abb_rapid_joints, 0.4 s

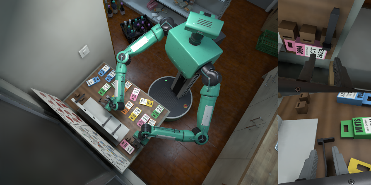R joints 71 5 -99 57 34 -97 -59, 746 -127 63, 38 -68 -63, -87 -49 0, 28. L joints 46 43 -53 94 34 -80 60, 697 320 91, 47 16 -87, -32 95 0, 34. Torso joints 741. Base. Camera 745 407 1441, -20 -30 -93, -85 53 1
T_ROB_R: MoveAbsJ [71.0,4.5,-98.7,56.5,34.2,-97.2,-58.8], vmax, fine, tool0;
T_ROB_R: g_MoveTo 28.4;
T_ROB_L: MoveAbsJ [46.3,42.6,-53.1,94.2,33.9,-79.6,59.8], vmax, fine, tool0;
T_ROB_L: g_MoveTo 34.2;
Set_torso [741.1];
Set_base [0.0,0.0,0.0];

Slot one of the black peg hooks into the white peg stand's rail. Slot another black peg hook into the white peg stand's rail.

T_ROB_R: MoveAbsJ [68.2,1.3,-99.0,49.0,33.3,-93.7,-59.3], vmax, fine, tool0;
T_ROB_L: MoveAbsJ [46.3,42.6,-53.1,94.3,33.9,-79.7,59.8], vmax, fine, tool0;
